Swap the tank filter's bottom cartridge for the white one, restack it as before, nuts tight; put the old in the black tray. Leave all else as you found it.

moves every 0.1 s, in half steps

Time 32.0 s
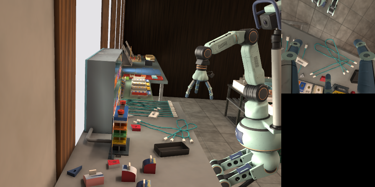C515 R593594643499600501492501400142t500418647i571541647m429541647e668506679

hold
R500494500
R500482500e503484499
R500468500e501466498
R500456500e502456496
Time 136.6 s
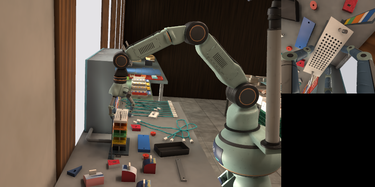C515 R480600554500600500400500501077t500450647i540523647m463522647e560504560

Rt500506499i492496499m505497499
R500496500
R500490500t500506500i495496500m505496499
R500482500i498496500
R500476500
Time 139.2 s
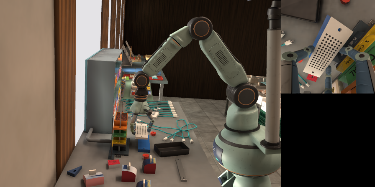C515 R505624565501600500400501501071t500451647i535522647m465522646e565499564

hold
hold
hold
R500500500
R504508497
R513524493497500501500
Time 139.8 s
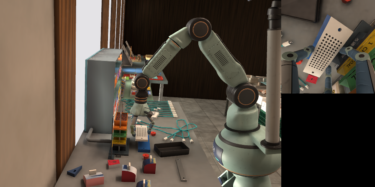C515 R506626564500600500400500501071t500451647i535522647m465522646e564499564

R516534491496500500500
R513536493496500500500
R510532494
R505524498
R503514499
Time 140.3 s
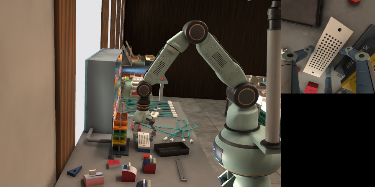C515 R509634563500600497400500501071t500451647i535522647m465522646e561502564

R500506500
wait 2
Rt500504500i498497499m502497500
Rt500501500i499499500m501499500
Rt500499500i501501500m499501500
Rt500497500i503502500m497502500
Rt500495500i505503500m495503500
Rt500492500i511505500m489505500
Rt500496500
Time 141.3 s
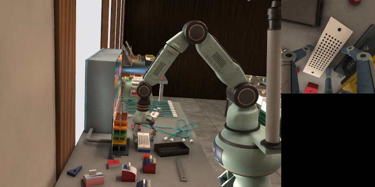C515 R509635563500600497400500501083t500445647i540525647m460525646e561503564

Rt500501500m493502501
R500498500t500498500i506503500m494503501
R500490500502500501500t500498500
R503478499506500501500
R503452499
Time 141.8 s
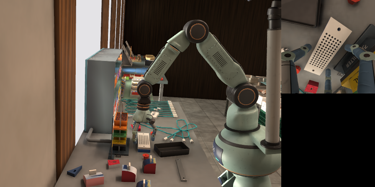C515 R509632563500600499400500501099t500442647i549529647m451529647e562501563

R500424500
R500406500
R498400499
R496396495
R490400490
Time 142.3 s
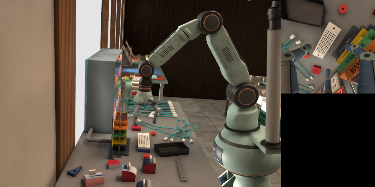C515 R508607562499600500400499501099t500442647i550529647m451529647e577490563

R476412473
R456428460
R432440461
R417456473
R407478486
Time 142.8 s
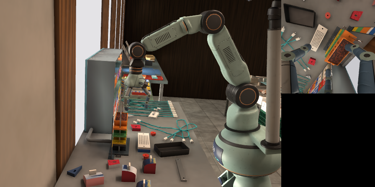C515 R494588554500600500400500501099t500442647i550529647m451529647e574492561

R411504497
R436544500
R468576501
R488578501
R497562501t500504500i497498500m503498500
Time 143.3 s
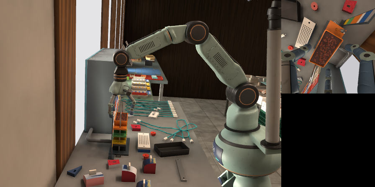C515 R480599554500600500400500501099t500442647i550529647m451529647e560504560

R500544500t500506500i496497500m504497500
R502530501t500503500i497498500m502498500
R502514501t500502500i497498500m502498500
R500504500t500499500i500499500m500500499
Rt500501500i496497500m504498500
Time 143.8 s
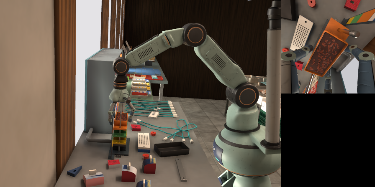C515 R480607554500600500400500501090t500446647i546526647m454526647e558506559

Rt500503500
Rt500511500i490494500m510494500
Rt500512500i490494500m510494500
Rt500507500i491495500m510494500
Rt500502499i498498499m502498499
